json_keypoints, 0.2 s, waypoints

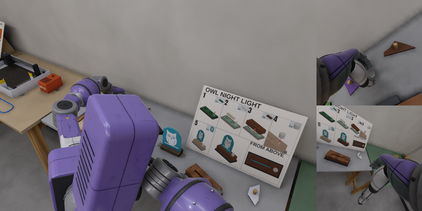R 355 -10 245, 0 0 -100, 100 0 0, 96, tips 15 -12 123, 21 106 124, 4 106 125, -13 107 122. L 310 788 32, 0 0 -100, -81 -59 0, 37, tips 15 -20 124, 24 -72 125, 6 -73 125, -10 -40 66. Base. Camera 145 -329 892, 26 74 -62, 94 -35 -2
{"right": {"points": [354.9, -9.8, 364.5, 297.0, -9.9, 244.5, 413.0, -9.9, 244.6], "thumb": [14.9, -12.0, 123.1], "index": [21.1, 105.6, 124.2], "middle": [3.9, 106.3, 125.3], "ring": [-12.5, 106.7, 121.6]}, "left": {"points": [309.9, 787.9, 152.1, 287.1, 770.8, 32.1, 333.0, 804.5, 32.1], "thumb": [15.0, -20.5, 124.2], "index": [23.6, -72.2, 125.4], "middle": [6.5, -72.8, 125.3], "ring": [-10.1, -40.2, 66.1]}, "base": [0.0, 0.0, 0.000]}

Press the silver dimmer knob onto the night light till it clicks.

{"right": {"points": [355.0, -9.8, 364.5, 297.1, -9.9, 244.4, 413.1, -9.9, 244.5]}, "left": {"points": [310.0, 787.8, 140.1, 290.9, 773.7, 20.1, 329.2, 801.7, 20.1], "thumb": [15.0, -25.1, 124.2], "index": [23.6, -67.7, 125.3], "middle": [6.5, -68.3, 125.3], "ring": [-10.0, -40.7, 65.9]}, "base": [0.1, 0.0, 0.000]}
